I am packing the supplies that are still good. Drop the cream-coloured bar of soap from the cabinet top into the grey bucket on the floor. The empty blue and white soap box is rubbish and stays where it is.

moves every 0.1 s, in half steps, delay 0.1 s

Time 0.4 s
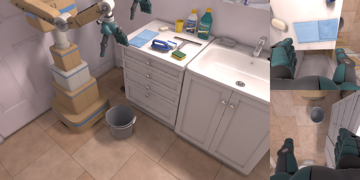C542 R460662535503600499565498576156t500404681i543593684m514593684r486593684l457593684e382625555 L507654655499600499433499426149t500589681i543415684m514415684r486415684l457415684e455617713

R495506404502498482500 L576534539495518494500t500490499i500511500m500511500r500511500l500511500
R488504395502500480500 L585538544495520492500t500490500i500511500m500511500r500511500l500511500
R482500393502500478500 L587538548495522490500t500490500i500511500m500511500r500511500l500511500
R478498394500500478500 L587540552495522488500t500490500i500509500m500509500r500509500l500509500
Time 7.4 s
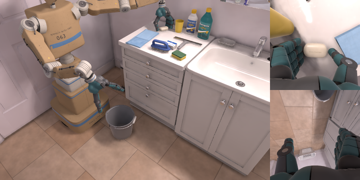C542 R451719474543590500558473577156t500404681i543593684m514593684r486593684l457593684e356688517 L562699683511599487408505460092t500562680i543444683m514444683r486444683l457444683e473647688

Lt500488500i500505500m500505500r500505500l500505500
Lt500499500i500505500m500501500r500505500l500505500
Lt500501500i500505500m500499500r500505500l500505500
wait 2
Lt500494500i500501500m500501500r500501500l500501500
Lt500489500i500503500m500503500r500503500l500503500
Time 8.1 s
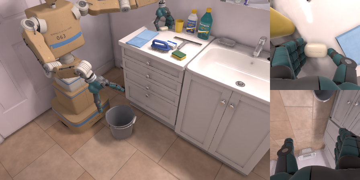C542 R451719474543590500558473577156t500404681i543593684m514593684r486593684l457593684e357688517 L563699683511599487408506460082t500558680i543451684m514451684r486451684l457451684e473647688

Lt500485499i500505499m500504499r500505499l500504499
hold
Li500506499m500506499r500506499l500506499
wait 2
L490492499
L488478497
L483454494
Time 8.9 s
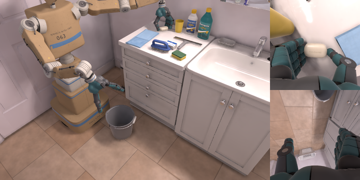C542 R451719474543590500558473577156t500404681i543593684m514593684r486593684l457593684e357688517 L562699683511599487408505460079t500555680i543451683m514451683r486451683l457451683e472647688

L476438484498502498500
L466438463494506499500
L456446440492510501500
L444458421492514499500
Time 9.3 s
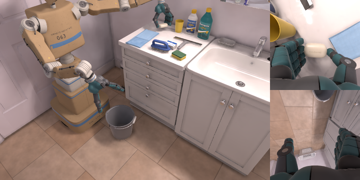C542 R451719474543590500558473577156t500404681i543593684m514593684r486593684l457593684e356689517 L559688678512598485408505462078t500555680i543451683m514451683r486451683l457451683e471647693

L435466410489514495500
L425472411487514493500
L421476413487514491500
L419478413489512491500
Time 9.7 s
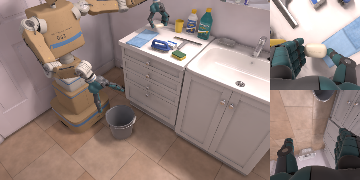C542 R451719474543590500558473577156t500404681i543593684m514593684r486593684l457593684e356688517 L546682659514597479404507472078t500555680i543451683m514451683r486451683l457451683e467653703

L417478414489512491500
L417480414489512491500
L417480414491514491500
L419484415491514489500
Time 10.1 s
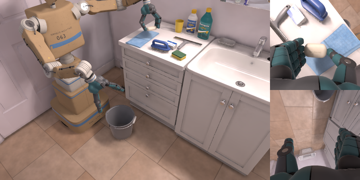C542 R451719474543590500558473577156t500404681i543593684m514593684r486593684l457593684e356688517 L528678640520594472403514480078t500555680i543451683m514451683r486451683l457451683e463653711

L419488413491514489500
L417496414491514491500
L419502411489514493500
L421512413489514493500
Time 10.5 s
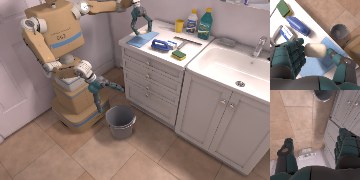C542 R451719474543590500558473577156t500404681i543593684m514593684r486593684l457593684e357688517 L510677621525591466403522489078t500555680i543451683m514451683r486451683l457451683e463658708

L421518413489516493500
L421524413489516493500
L422530417489514493500
L420538425489514495500
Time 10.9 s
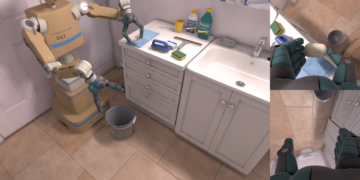C542 R451719474543590500558473577156t500404681i543593684m514593684r486593684l457593684e357688517 L494682602526586456404528497078t500555680i543451683m514451683r486451683l457451683e465675694

L423548433490516497500
L428564443490514497500
L435578450490512499500
L445588455494510501500
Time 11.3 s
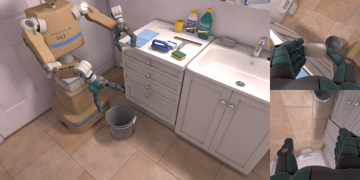C542 R451719474543590500558473577156t500404681i543593684m514593684r486593684l457593684e357689517 L477694586524581447405531505078t500555680i543451683m514451683r486451683l457451683e454700676

L454596456500508504500
L462598456507508509500
L470602457511508513500
L476604462513510515500
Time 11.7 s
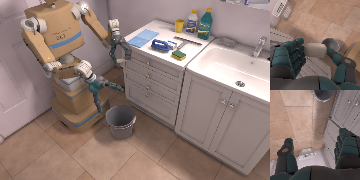C542 R451719474543590500558473577156t500404681i543593684m514593684r486593684l457593684e357689517 L467715576518582445405528512078t500555680i543451683m514451683r486451683l457451683e429721661

L481608470514512517500
L486610475512512517500
L488610481510510515500
L485610487509510513500
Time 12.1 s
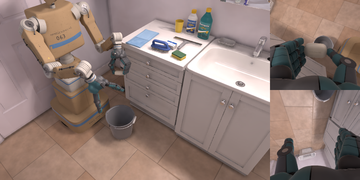C542 R451719474543590500558473577156t500404681i543593684m514593684r486593684l457593684e357689517 L463740568502588453404514522078t500555680i543451683m514451683r486451683l457451683e416726652

L481610494509510513500
L482604496507508511500
L482596498507506509500
L486570501505504508500
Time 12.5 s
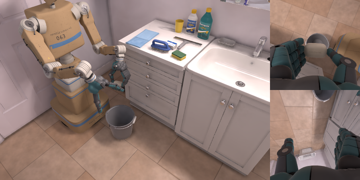C542 R451719474543590500558473577156t500404681i543593684m514593684r486593684l457593684e357689517 L458765566489591460405502531078t500555680i543451683m514451683r486451683l457451683e411727650

L492542503502502504500
L496516504
L498502502
hold
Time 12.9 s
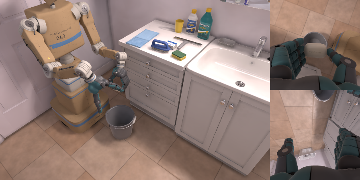C542 R451719474543590500558473577156t500404681i543593684m514593684r486593684l457593684e357689517 L456776566484591463406497533078t500555680i543451683m514451683r486451683l457451683e409727649

hold
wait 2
L498494502
L498492504
hold
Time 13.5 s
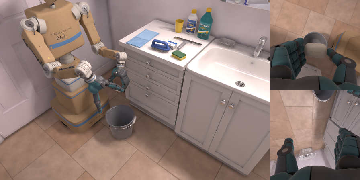C542 R451719474543590500558473577156t500404681i543593684m514593684r486593684l457593684e357688517 L456776565485591462406498533078t500555680i543451683m514451683r486451683l457451683e409727649

hold
hold
R498498502 L500500500
R498506502e508502497 L500506500e509506493
R498518504e508516497 L498516502e508518495
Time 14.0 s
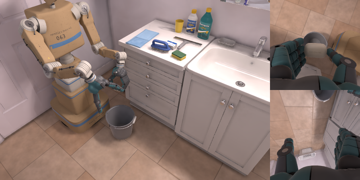C542 R451719474543590500558473577156t500404681i543593684m514593684r486593684l457593684e357688517 L456776566485591462406498533078t500555680i543451683m514451683r486451683l457451683e409727650

R498528502e508526495 L498526504e508530495
R498534502e508534495 L498532502e508536495
R498542502e506540495 L498540502e508540495
R498548502500500500500e506542497 L498548500500500500500e508540495
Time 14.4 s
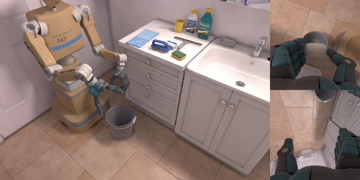C542 R451726474543590500558473577156t500404681i543593684m514593684r486593684l457593684e357696517 L456783566485591463406498533078t500555680i543451683m514451683r486451683l457451683e409734650

R498542502e508540495 L498544502e508540495
R498540502e508540495 L498540502e508540495
R498534502e507538493 L498534502e510540495
R498534502e507538493 L500534500e510540495
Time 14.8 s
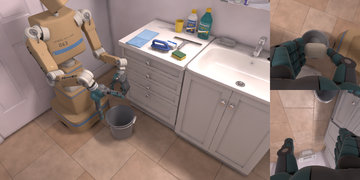C542 R451737474543590500558473577156t500404681i543593684m514593684r486593684l457593684e357707516 L455793566484592463406497533078t500555680i543451683m514451683r486451683l457451683e409744650

R498538502e507540493 L498538500e510540495
R498538502e507540493 L498538502e510540495
R498534502e507538493 L498532502e510540495
R498534502500500500500e507538493 L500534502500500500500e510540495
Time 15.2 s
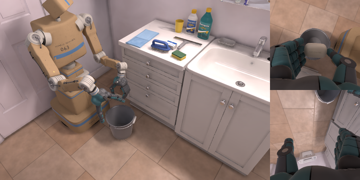C542 R451746474543590500558473577156t500404681i543593684m514593684r486593684l457593684e357717515 L455802566484592463406497533078t500555680i543451683m514451683r486451683l457451683e409753650

R498536502e507538493 L500536500e512540495
R498534502e507538493 L498534500e510540495
R498536502e507540493 L498536502e508540497
R498536502e507540493 L500536502e510540497
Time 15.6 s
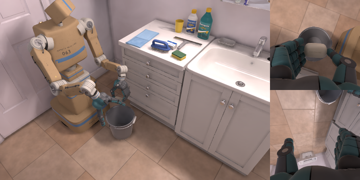C542 R451755474543590500558473577156t500404681i543593684m514593684r486593684l457593684e357727514 L455811566484592463406497533078t500555680i543451683m514451683r486451683l457451683e410762650

R498534502e509540491 L500534502e510540497
R500534502e509540491 L498534502e510542497
R500534502e509542491 L498536502e510542495
R498536502e507542491 L500538500e510542495
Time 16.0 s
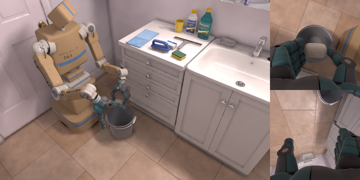C542 R451763474543590500558473577156t500404681i543593684m514593684r486593684l457593684e357738512 L455820566484592463406497533078t500555680i543451683m514451683r486451683l457451683e410772650

R498534500e507542491 L500534500e510540495
R498536500e507542491 L500536500e510542497
R498536502e507544491 L500536500e510542497
R498534502e507544491 L500534500e510542497
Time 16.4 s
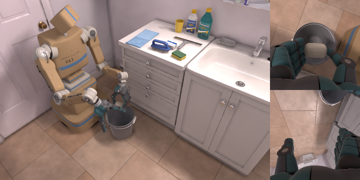C542 R451772474543590500558473577156t500404681i543593684m514593684r486593684l457593684e357748511 L455828566484592463406497533078t500555680i543451683m514451683r486451683l457451683e410782650

R500528502e509540491 L500528500e510542497
R500522502e509538489 L498524500e510542497
R500514500e509530489 L500516500e510534497
Re507514493 L502506500e510518497
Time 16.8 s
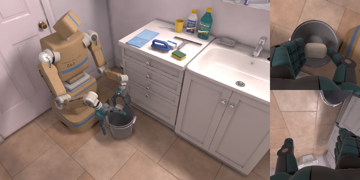C542 R451779475543590500558473577156t500404681i543593684m514593684r486593684l457593684e358758509 L455836566484592463406497533078t500555680i543451683m514451683r486451683l457451683e411791650

hold
hold
R498500502 L498498500500500500500
R498500502500500500500
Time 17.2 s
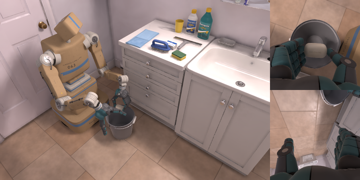C542 R451780474543590500558472577156t500404681i543593684m514593684r486593684l457593684e358760507 L456837566485592463406498533078t500555680i543451683m514451683r486451683l457451683e412794650

hold
L498504500
L494518499
L489542493500500498500
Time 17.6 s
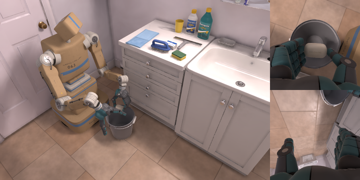C542 R451780474543590500558472577156t500404681i543593684m514593684r486593684l457593684e358760507 L456837566485592463406498533078t500555680i543451683m514451683r486451683l457451683e412794650

L487568487
L486592483502500498500
L486604481
L488610481
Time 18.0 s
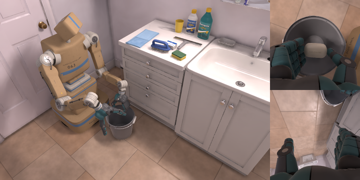C542 R451780474543590500558473577156t500404681i543593684m514593684r486593684l457593684e358760507 L453852563485592464406498533078t500555680i543451683m514451683r486451683l457451683e407794647

L490610481
L492610481
L492608481
L492602481
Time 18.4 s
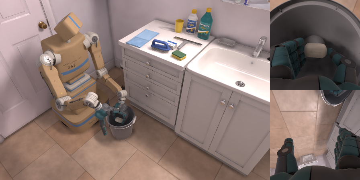C542 R451780474543590500558473577156t500404681i543593684m514593684r486593684l457593684e358760508 L451878558485592464406497533078t500555680i543451683m514451683r486451683l457451683e409793641

L492588483
L495564488
L498536496
L500514500
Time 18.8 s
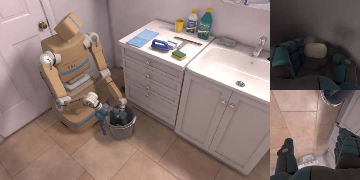C542 R451780474543590500558473577156t500404681i543593684m514593684r486593684l457593684e358760508 L449898554485592464406497533078t500555680i543451683m514451683r486451683l457451683e418788630

L500502502
hold
hold
hold
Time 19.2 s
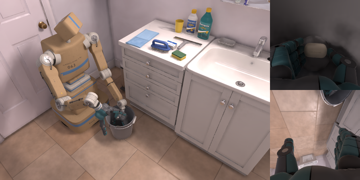C542 R451780474543590500558472577156t500404681i543593684m514593684r486593684l457593684e358760507 L449901553486592464405498532078t500555680i543451683m514451683r486451683l457451683e420787628

Lt500493500i500503500m500503500r500504500l500503500
Lt500499500i500501500m500501500r500501500l500501500
Lt500501500i500499500m500499500r500499500l500499500
Lt500502500i500498500m500498500r500498500l500498500
Lt500502500i500497500m500497500r500497500l500497500
Lt500502500i500497500m500497500r500497500l500497500
Lt500504500i500494500m500494500r500494500l500494500
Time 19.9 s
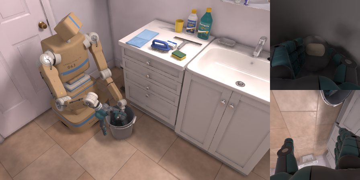C542 R451780474543590500558472577156t500404681i543593684m514593684r486593684l457593684e358760507 L449901553486592464405498532083t500558680i543449683m514449683r486449683l457449683e420787628

L498496502t500503500
Lt500502500
hold
hold
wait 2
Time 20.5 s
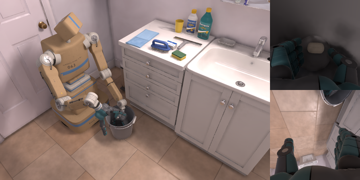C542 R451780474543590500558472577156t500404681i543593684m514593684r486593684l457593684e358760507 L449901553486592464405498532091t500560680i543444683m514444683r486444683l457444683e420787628

hold
L498492502
hold
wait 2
L498478504t500504500i500495500m500495500r500495500l500495500
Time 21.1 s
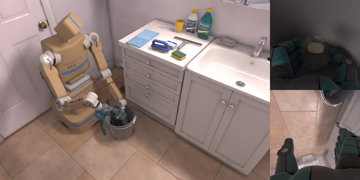C542 R451780474543590500558472577156t500404681i543593684m514593684r486593684l457593684e358760507 L449901554486592464405498532091t500560680i543444683m514444683r486444683l457444683e420787628

L501456508t500508500i500491500m500491500r500491500l500491500
L501434514
L504416516
L506400520
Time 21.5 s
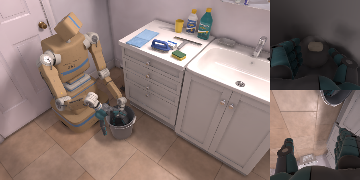C542 R451780474543590500558472577156t500404681i543593684m514593684r486593684l457593684e358760507 L450892555486592464405499532102t500565680i543437683m514437683r486437683l457437683e413791635

L506388522
L506380522
L506378522
L508378523
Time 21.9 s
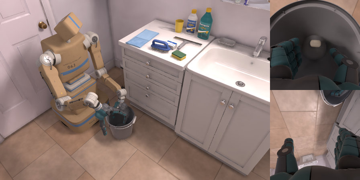C542 R451780474543590500558472577156t500404681i543593684m514593684r486593684l457593684e358760507 L452869560487592463405500532107t500567680i543435683m514435683r486435683l457435683e406794645

L508380523
L508382523
L506386522
L504406518
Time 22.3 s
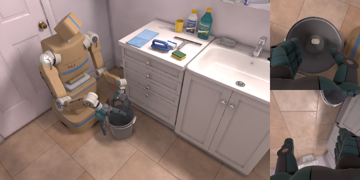C542 R451780474543590500558472577156t500404681i543593684m514593684r486593684l457593684e358760507 L454843565487592463405500532107t500567680i543435683m514435683r486435683l457435683e407794649

L503434512
L503464506
L502484502
hold
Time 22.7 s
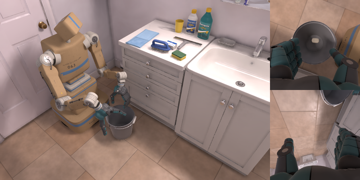C542 R451780474543590500558472577156t500404681i543593684m514593684r486593684l457593684e358760507 L455828568487592463405499532107t500567680i543435683m514435683r486435683l457435683e412794650

hold
hold
hold
hold
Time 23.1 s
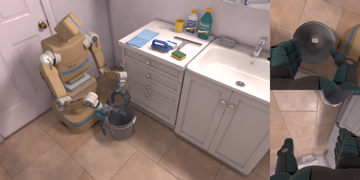C542 R451780474543590500558472577156t500404681i543593684m514593684r486593684l457593684e358760508 L455828568486592464406498533107t500567680i543435683m514435683r486435683l457435683e412794650

L500498500
hold
hold
hold
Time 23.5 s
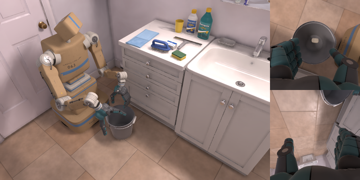C542 R451780474543590500558472577156t500404681i543593684m514593684r486593684l457593684e358760508 L455828568486592464406498533107t500567680i543435683m514435683r486435683l457435683e412794650

hold
hold
hold
hold
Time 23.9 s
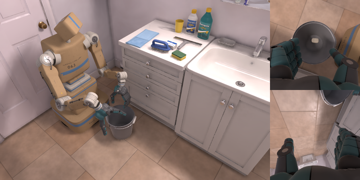C542 R451780474543590500558472577156t500404681i543593684m514593684r486593684l457593684e358760508 L455828568486592464406498533107t500567680i543435683m514435683r486435683l457435683e412794650

done
